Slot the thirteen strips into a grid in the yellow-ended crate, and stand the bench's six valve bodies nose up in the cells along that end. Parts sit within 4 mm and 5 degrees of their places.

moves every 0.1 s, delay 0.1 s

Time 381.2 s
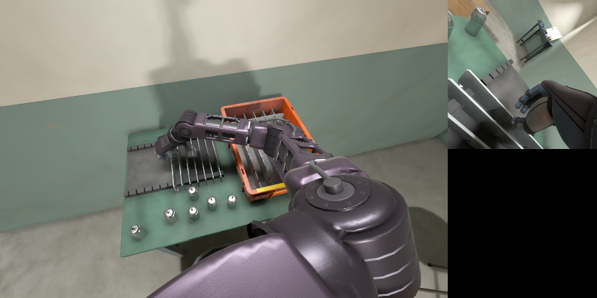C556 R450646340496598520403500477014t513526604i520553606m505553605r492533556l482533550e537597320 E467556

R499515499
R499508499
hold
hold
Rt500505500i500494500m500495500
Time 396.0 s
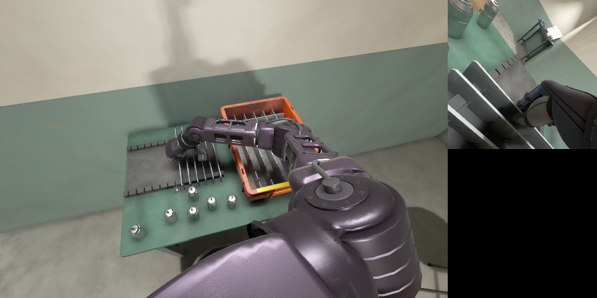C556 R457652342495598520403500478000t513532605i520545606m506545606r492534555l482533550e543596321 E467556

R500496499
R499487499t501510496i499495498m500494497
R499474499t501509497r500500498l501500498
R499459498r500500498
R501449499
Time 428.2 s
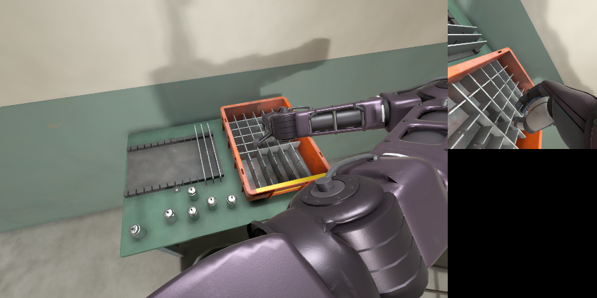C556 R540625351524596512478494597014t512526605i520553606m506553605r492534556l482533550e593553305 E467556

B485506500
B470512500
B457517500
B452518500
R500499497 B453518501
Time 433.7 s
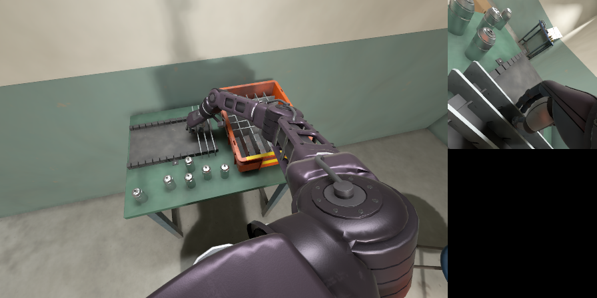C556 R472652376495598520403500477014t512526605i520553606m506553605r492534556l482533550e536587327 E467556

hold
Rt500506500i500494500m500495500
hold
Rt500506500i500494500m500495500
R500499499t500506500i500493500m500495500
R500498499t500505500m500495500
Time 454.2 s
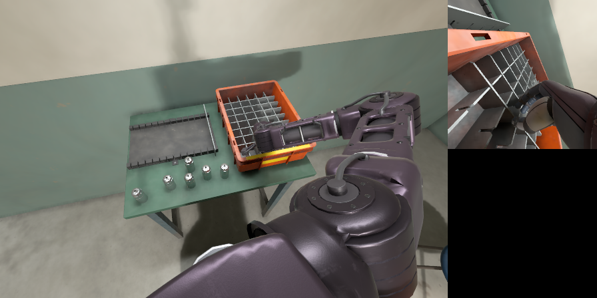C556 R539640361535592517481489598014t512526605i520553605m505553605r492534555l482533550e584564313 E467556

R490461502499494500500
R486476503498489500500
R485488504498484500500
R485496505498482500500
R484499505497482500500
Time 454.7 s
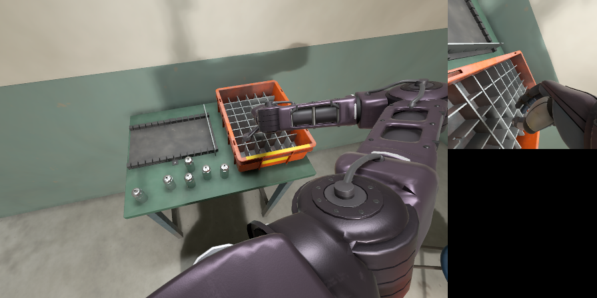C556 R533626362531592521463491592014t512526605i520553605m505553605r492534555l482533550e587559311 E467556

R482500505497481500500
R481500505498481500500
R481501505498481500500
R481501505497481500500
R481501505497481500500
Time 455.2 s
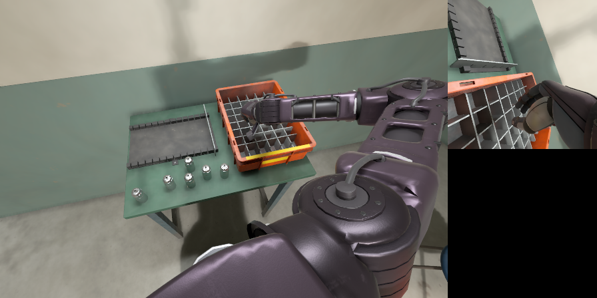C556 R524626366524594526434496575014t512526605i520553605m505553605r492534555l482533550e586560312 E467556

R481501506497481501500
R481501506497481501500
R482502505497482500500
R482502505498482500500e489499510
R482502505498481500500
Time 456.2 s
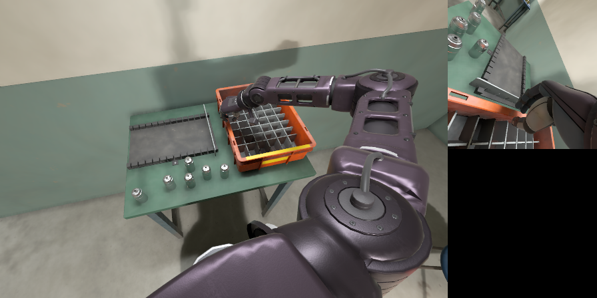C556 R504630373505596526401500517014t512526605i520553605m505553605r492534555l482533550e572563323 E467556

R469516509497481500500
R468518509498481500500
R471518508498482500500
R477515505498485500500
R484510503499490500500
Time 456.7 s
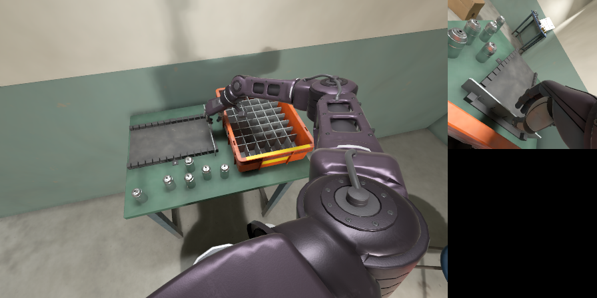C556 R489638378497598521401500484014t512526605i520553605m505553605r492534555l482533550e553573329 E467556

R492505501500495500500
hold
R500499499
hold
R500500499
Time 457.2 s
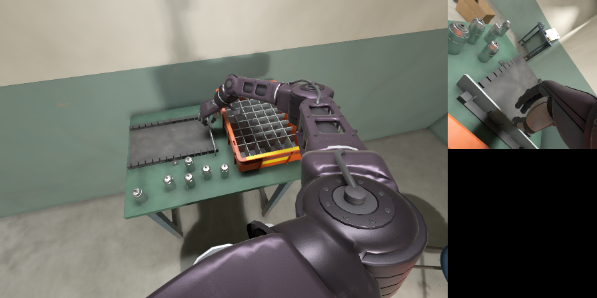C556 R486641379495598520403500478014t512526605i520553605m505553605r492534555l482533550e549574330 E467556

R500505499
R499511500
R499518500501500500500
R499521499
R499520499
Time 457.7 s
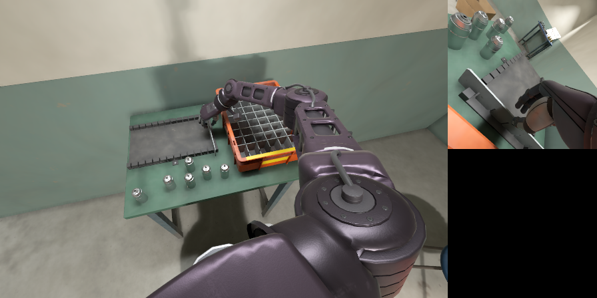C556 R486648379495598520403500477014t512526605i520553605m505553605r492534555l482533550e546579329 E467556

R499515499
R500508499
hold
hold
Rt500506500i500495500m500495500
hold
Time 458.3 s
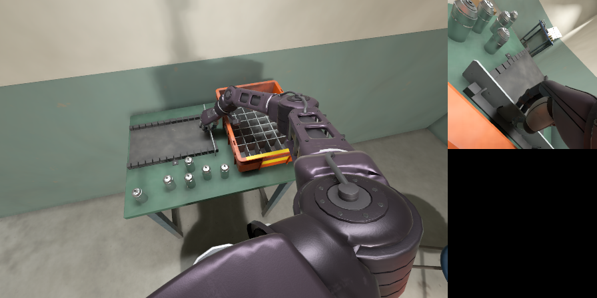C556 R485652379495598521403500478012t512527605i520552605m505552605r492534555l482533550e544581328 E467556

Rt500506500i500495500m500495500
Rt500506500i500494500m500495500
R500498499t500505500i500494500m500495500
R499489499t500503500i499496500m500498500
R499478499t501507497i499498498m500498498
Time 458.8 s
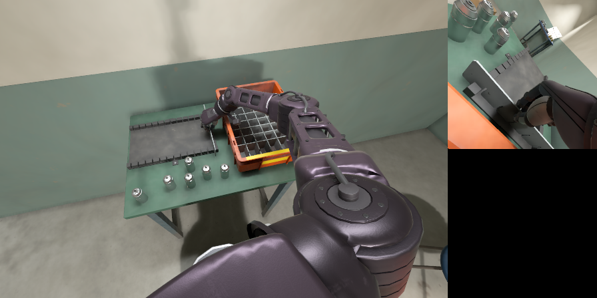C556 R485650379495598521403500478000t512532606i521545606m505546606r492534555l482533550e545580329 E467556

R500463499t501511495i498497498m500497497r500500497l500500498e515476506
R501452498l501500498
R502445497t501511496i499495498m499494497
R505447495t501510497i499494498m499494498r500500498l501500498
R511457492500504500500r500500498
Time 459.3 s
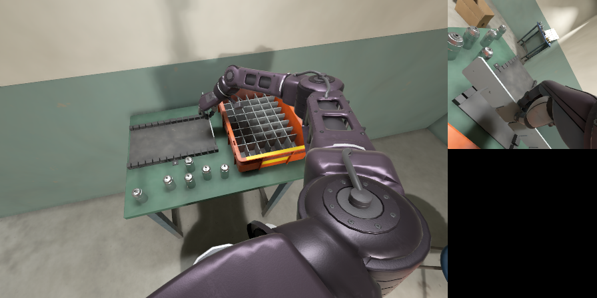C556 R486627378495598521403500478000t512534604i520545605m505546605r492534552l483533548e554567330 E467556

R516469490500510500500
R519481488501515501500r500500498l500500498
R520489488501517501500
R522494487501518501500
R523497486501519501500r499501498l500501498
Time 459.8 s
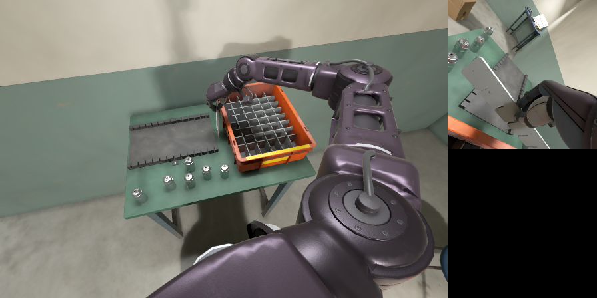C556 R496617373500597523400499503000t512534605i520545605m505545605r492534550l483533545e570560325 E467556

R524499485501519501500
R525500484501519501500
R526500484501518502500
R526499485501519502500r500501499l500501499
R526499485501519501500
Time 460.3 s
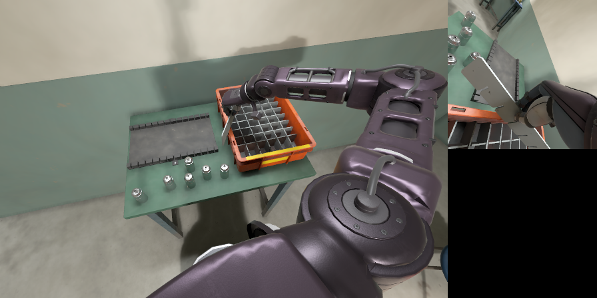C556 R510617366506597525407496536000t512534605i520545605m505545605r491535548l482534543e584556314 E467556

R525500485501519500500
R525500485501519501500
R525500486502519501500
R526500486502519501500
R526500486501519501500
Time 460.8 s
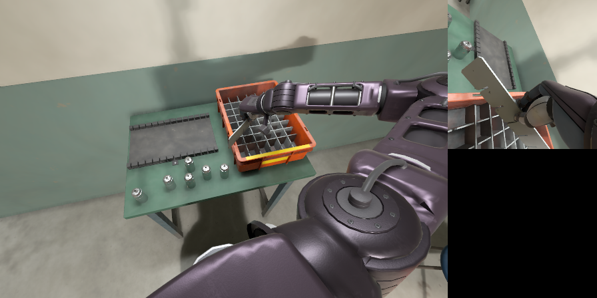C556 R524617359512596524424493565000t512534605i520545605m505545605r491536547l482535543e593553305 E467556

R526500485501519501500
R525500485501519501500
R524500486501518501500e511497484
R524500487501518501500
R519500490501514500500
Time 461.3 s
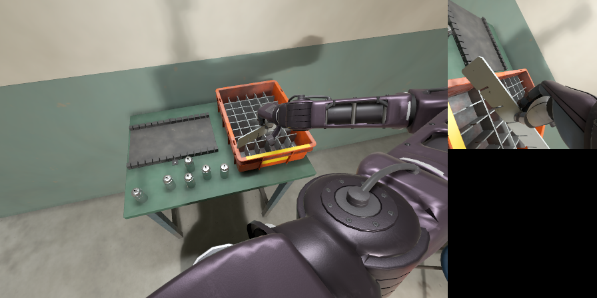C556 R538616351518596521451490586000t512534605i520545605m505545605r491536547l482535543e598549296 E467556

R513500492501510500500
R506500496500505500500
R501500498
hold
hold
hold
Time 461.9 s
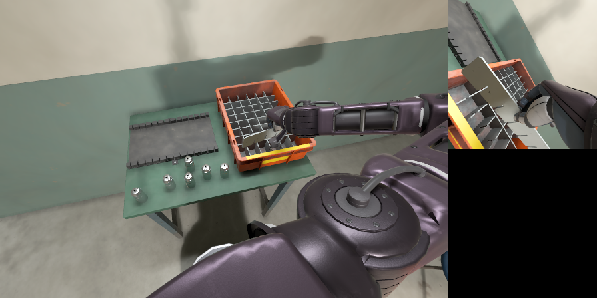C556 R542617349519596520459489590000t512534605i520545605m505545605r491536547l482535543e600548294 E467556

hold
R498500500
hold
R499500500
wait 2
R499507500500500498500
R498515501501501496500
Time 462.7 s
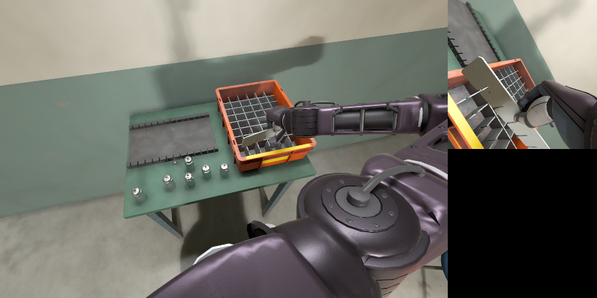C556 R542617349520596520459489590000t512534605i520545605m505545605r491536547l482535543e599549295 E467556

R498521501501501496500
R498524501500502498500
R498527501500507499500
R498528502500512499500i499496498m500494497
R498523502500513499500
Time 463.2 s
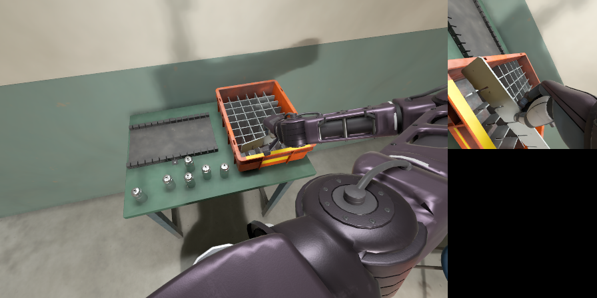C556 R542629350525595519465491593000t512534605i520545605m505545605r491536547l482535543e593555304 E467556

R498516502500512500500
R499513501500507500500e491505511
R499513500e492503509
R499515499
R499518499
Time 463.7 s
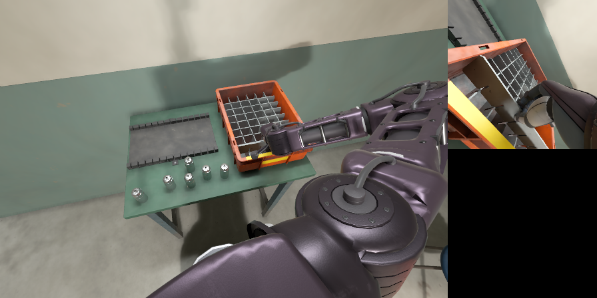C556 R541639351528595515478491597000t512534605i520545605m506545605r491536547l482535543e588559310 E467556

R499517499
R499513500
R499507499
hold
hold
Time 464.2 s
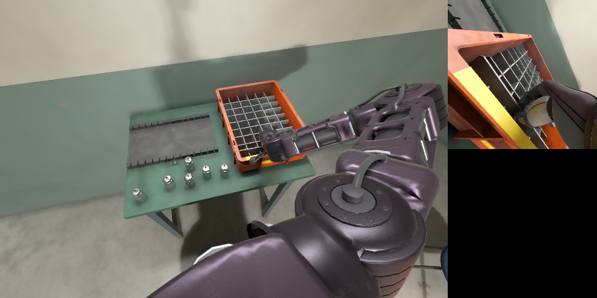C556 R541646351528595515478491597000t512534605i520545605m506545605r491536547l482535543e586562312 E467556

hold
R499504500499500499500
R499510500499501498500
R498512500498501497500
R499511500t501508498i499497500m499495498
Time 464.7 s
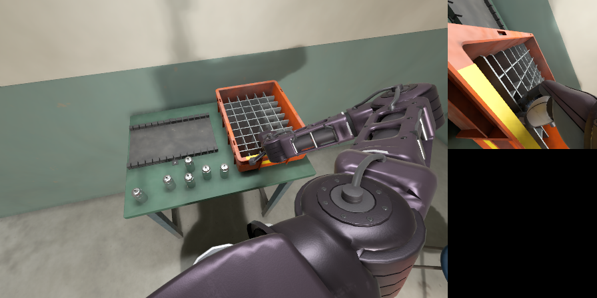C556 R541648351530595514478493597000t512534605i520545605m506545605r491536547l482535543e584564314 E467556

R499507500499500499500t500503499i500499500m500498499
Rt500499500i500501500m500501500
Rt500497500i500504500m500504500
Rt500495500i500506500m500506500
Rt501493499i500507500m500507500r500500503l500500502
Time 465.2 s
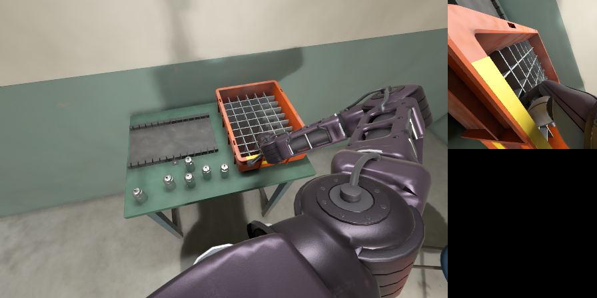C556 R541651351531594512478494597003t512531605i520547605m506547605r491536547l482535543e583565315 E467556

Ri500504500m500504500r500499503l500499503
Rt501497500r500500504l501498505
Rr500499504l500499503
Rr500500503
Rt500501500l500500501
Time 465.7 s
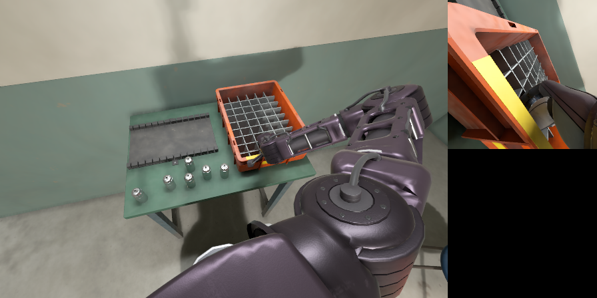C556 R541651351531594512478494597014t513526605i520552605m506553605r492535552l482533547e583565314 E467556

Rr500500502l500500501
Rl500500501
R499499499l500500501
R499494499l501500501
R499486500r500499501
R499476500l501500501
R499467499
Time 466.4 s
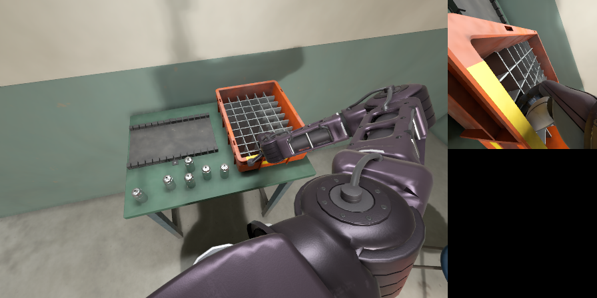C556 R541647351531594512478495597014t513526605i520552605m506553605r492534555l482533549e585562313 E467556

R500458499
R500454499
R499462499
R499473500
R499486500
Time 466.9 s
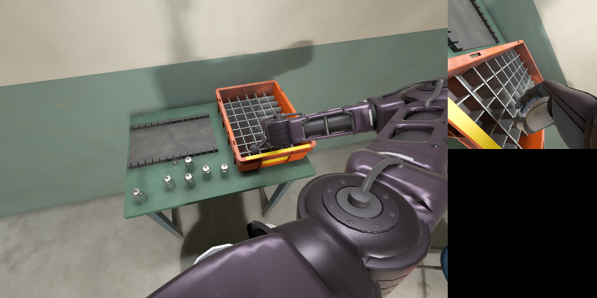C556 R541627351531594512478494597014t513526605i520552605m506553605r492534556l482533550e592555306 E467556

R499495500
hold
hold
hold
Rt500496500i500505501m499497498
Rt499485502i498517503m499488488
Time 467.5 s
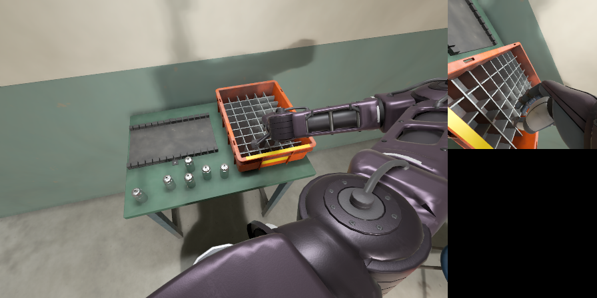C556 R541625351531594512478494597014t513526605i520552605m506553605r492534556l482533550e592555306 E467556

Rt500473501i497529501m499483472
Rt500469498i494530497m500489466
Rt501476497m500496471
Rt500487497i496509497m501501485
Rm501500494
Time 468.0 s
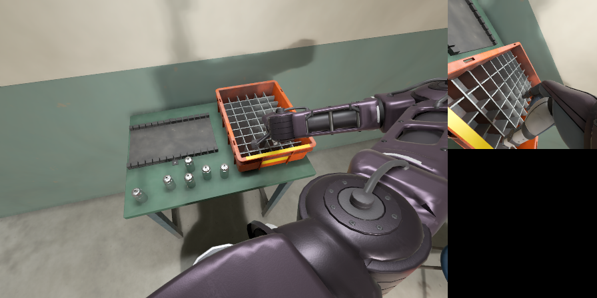C556 R541625351531594512478494597057t513492604i514587605m505536567r492534556l482533550e592555306 E467556

Rm501500498
B500501500
Rm500500499 B502507497
B505518492
B509531487
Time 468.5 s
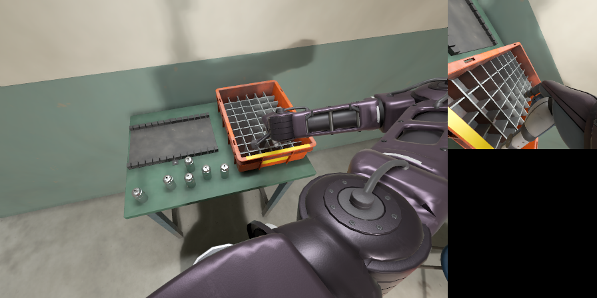C556 R541625351531594512478494597060t512490603i513588604m506537563r492534556l482533550e590555305 E467556

B512542483
B514551480
B516557477
B517560475
B518561475
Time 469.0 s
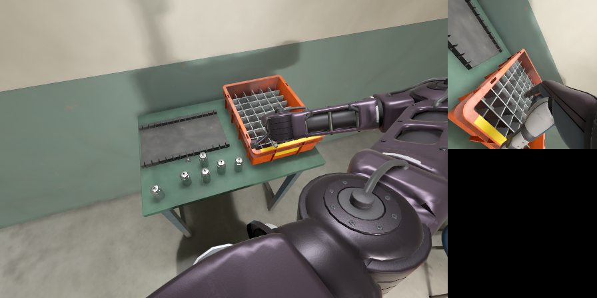C556 R541625351531594512478494597060t512490603i513588604m505537563r492534556l482533550e589555304 E467556

B517558476
B515552478
B512545481
B509534486
B506521491
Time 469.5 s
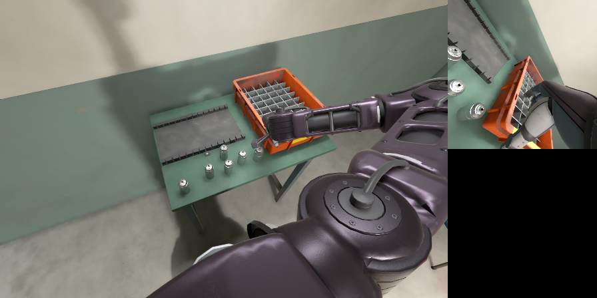C556 R542625351531594512478494597060t512490603i513588604m505537563r492534556l482533550e592555305 E467556

B503508497
hold
hold
hold
hold
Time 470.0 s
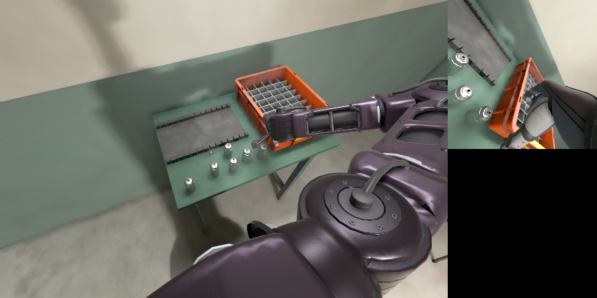C556 R541625351531594512478495597060t512490603i513588604m505537563r492534556l482533550e591555305 E467556

hold
hold
hold
hold
hold
